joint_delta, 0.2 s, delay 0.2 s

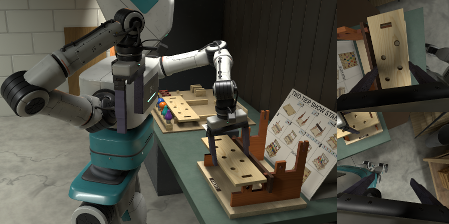R joints 27 119 29 122 150 -115 47, 180 -320 371, 0 0 -100, 0 -100 0, 128. L joints 109 7 -102 94 99 -83 22, 441 -9 126, 16 8 -98, -87 -45 -18, 107. Torso joints 391. Base. Camera 498 -1252 786, -21 90 -37, 97 23 2

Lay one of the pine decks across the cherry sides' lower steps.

R501499500500500499500500 L484511501488504507478490
